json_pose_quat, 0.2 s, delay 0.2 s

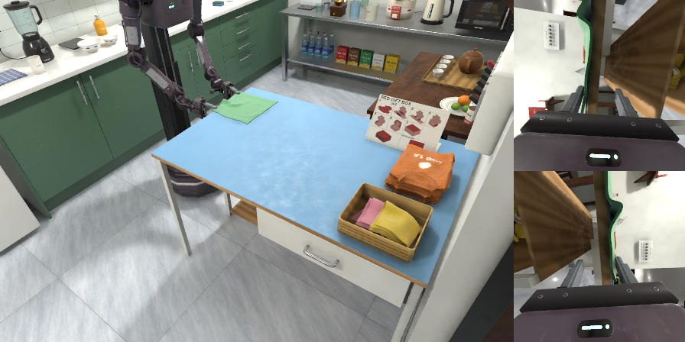R 417 -116 776, 97 20 -10, 11 0 99, 58. L 418 88 777, 97 -21 -11, -11 0 -99, 57. Base. Camera 1674 -1325 1739, -49 60 -63, 80 59 -6
{"right": {"position": [0.417, -0.116, 0.776], "rotation": [0.417, 0.474, 0.573, 0.523], "gripper": 0.058}, "left": {"position": [0.418, 0.088, 0.777], "rotation": [0.414, -0.473, 0.575, -0.525], "gripper": 0.057}, "base": [0.000, 0.000, 0.000]}

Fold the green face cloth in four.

{"right": {"position": [0.414, -0.116, 0.792], "rotation": [0.423, 0.468, 0.566, 0.531], "gripper": 0.016}, "left": {"position": [0.415, 0.094, 0.792], "rotation": [0.423, -0.463, 0.569, -0.532], "gripper": 0.017}}
